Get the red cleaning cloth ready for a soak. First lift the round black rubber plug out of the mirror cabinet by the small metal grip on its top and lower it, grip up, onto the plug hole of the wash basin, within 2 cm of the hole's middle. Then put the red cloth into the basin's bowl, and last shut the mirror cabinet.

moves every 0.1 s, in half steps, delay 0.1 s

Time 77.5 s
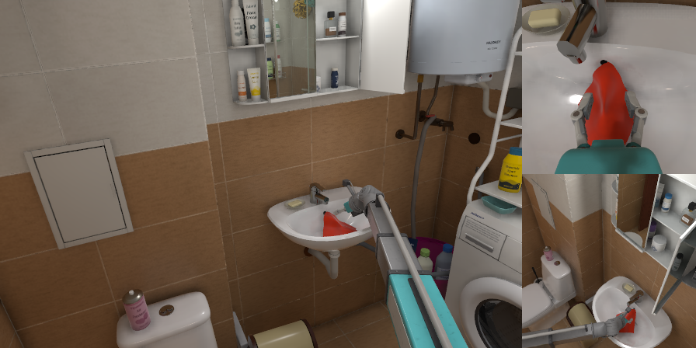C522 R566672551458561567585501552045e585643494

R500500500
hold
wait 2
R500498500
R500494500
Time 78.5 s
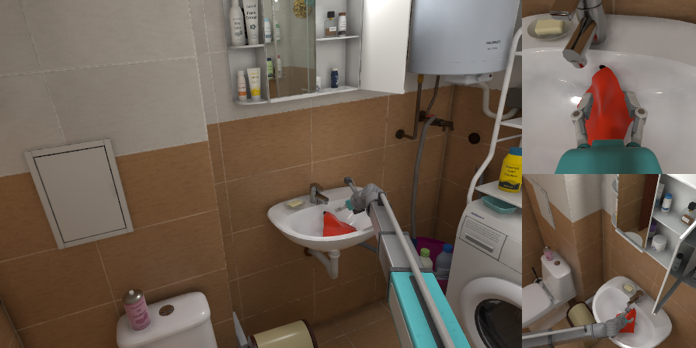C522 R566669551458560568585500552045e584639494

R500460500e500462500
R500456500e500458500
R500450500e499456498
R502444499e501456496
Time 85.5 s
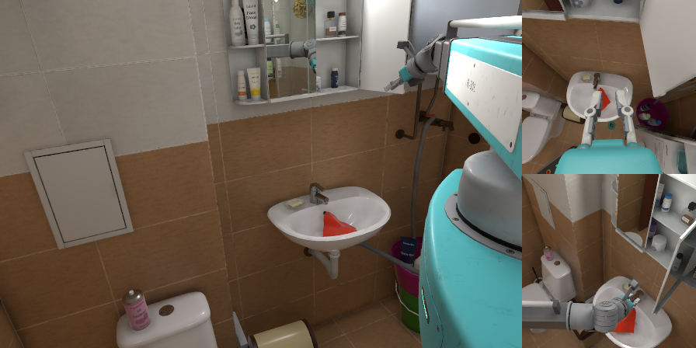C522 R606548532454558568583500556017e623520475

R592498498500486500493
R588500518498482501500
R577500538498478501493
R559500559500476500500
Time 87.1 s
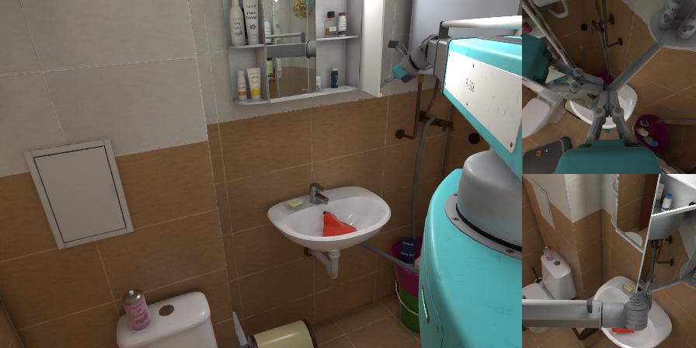C522 R592548547439558554567500574000e613520497

R409498518500520500500
R414500532500522500500
R418500541500522500500
R427500546500522500500
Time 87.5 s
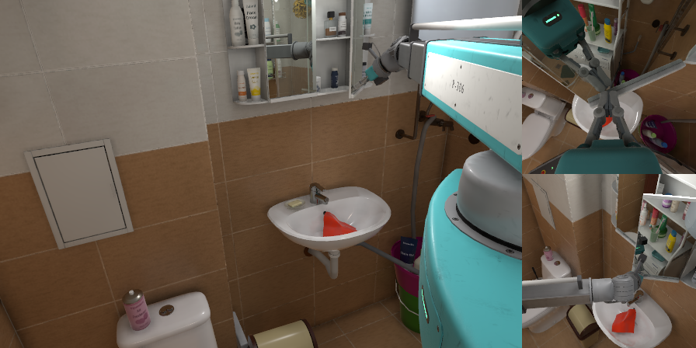C522 R573548552448558563577500564000e592520498

R438498549500520500500
R452498549500518500500
R463498543500516500500
R474498536500512500500
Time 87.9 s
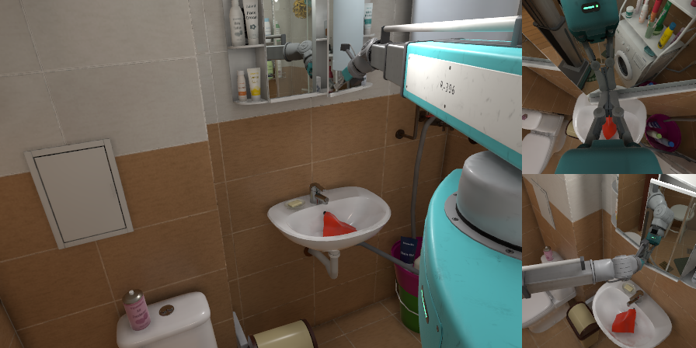C522 R560548562457558570585500552000e578520505

R481498527500508500500
R492498513500504500500
R497498503
hold
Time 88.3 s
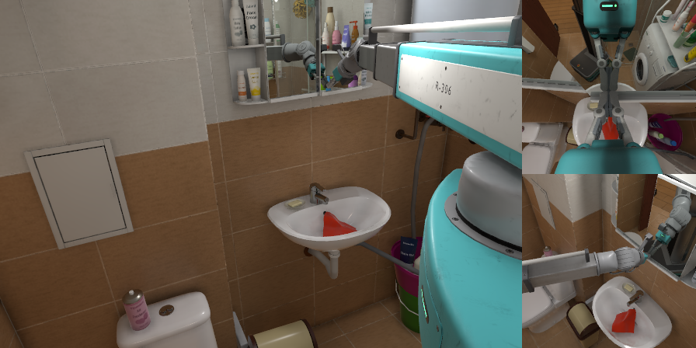C522 R557548567461557572588500547000e575520507

R502500499
hold
R499500504500504500500
R495498506502508499500
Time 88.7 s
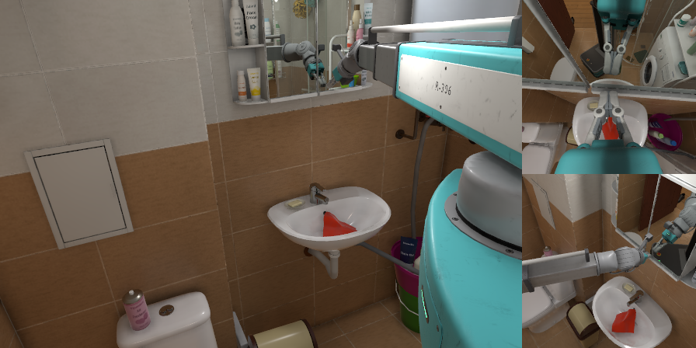C522 R556548567462557572588500547000e574520508

R496498508
R497500509500502500500
R499500511
R497500509
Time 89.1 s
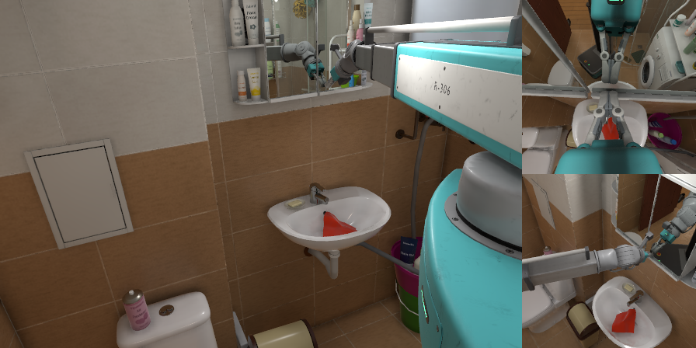C522 R555548569464557574590500544000e572520509

R497500509
R497500509
R497500511
R503500501
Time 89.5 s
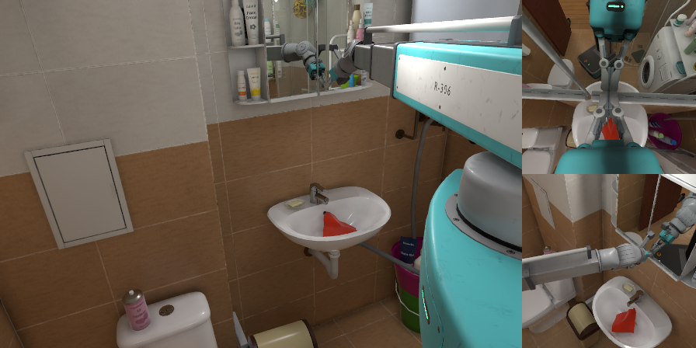C522 R555548570464558573590500544000e572520510

hold
hold
hold
hold
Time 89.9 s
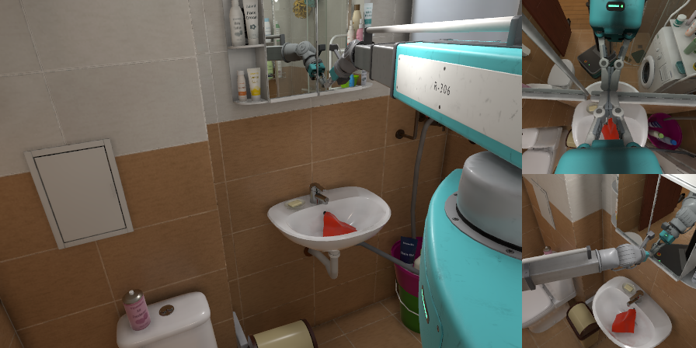C522 R555548570464557573590500544000e572520510

hold
R509500476
R521500447500500500538
R532498421
R535498411500500500540
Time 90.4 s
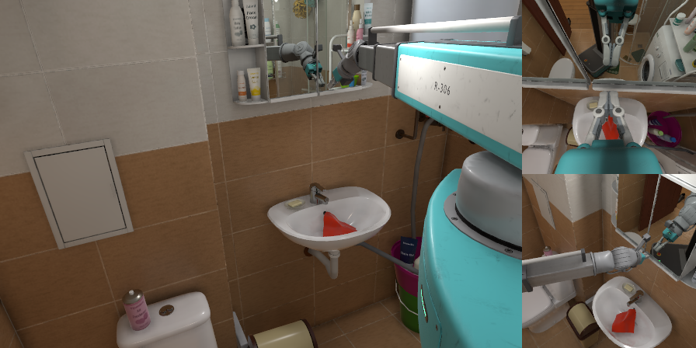C522 R559548560464557574590500544005e575520500

R534500414500500500540
R531500425500500500540
R528500435500500500540
R521502447500500500540
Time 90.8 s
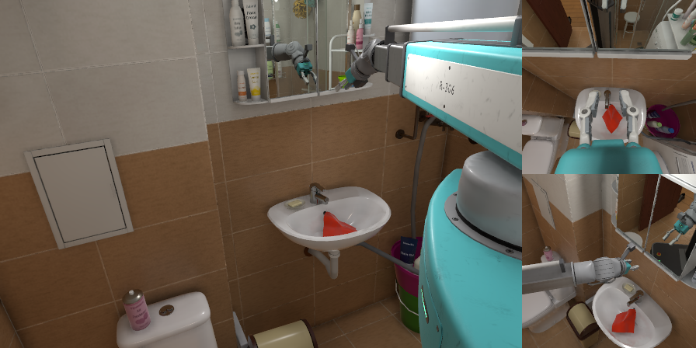C522 R565548544464557574590500544038e581520483

R514502470498500501532
hold
R503500501500500500500
hold
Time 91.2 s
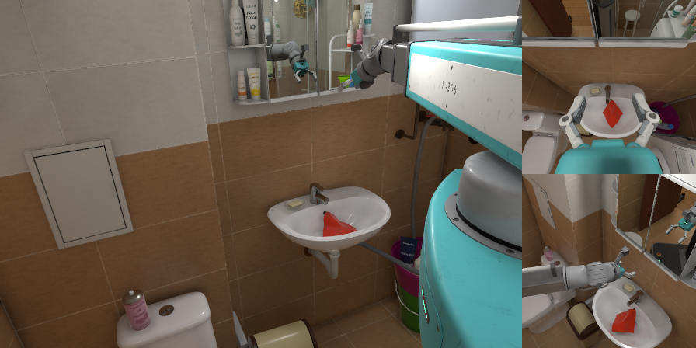C522 R567548540464557573590500544070e582520480

hold
hold
hold
hold
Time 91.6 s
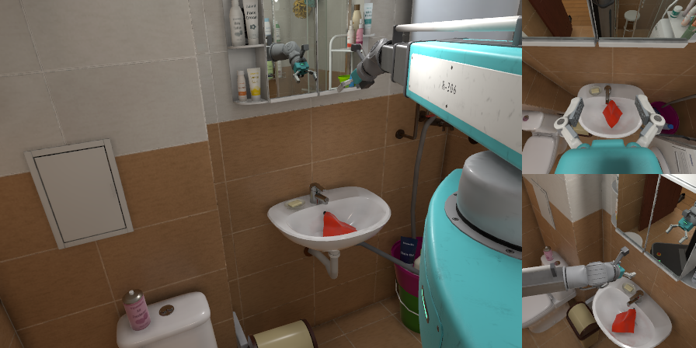C522 R567548540464557573590500544070e582520480

hold
hold
hold
hold
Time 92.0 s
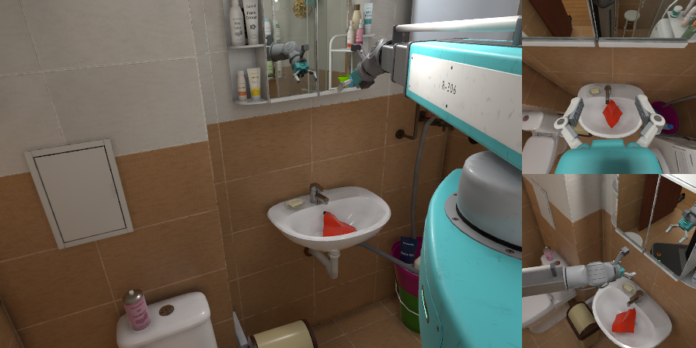C522 R567548540464557573590500544070e582520480

hold
hold
hold
hold
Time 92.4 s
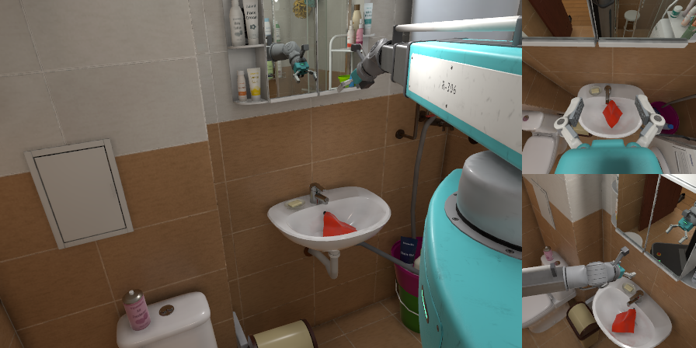C522 R567548540464557573590500544070e582520480

done
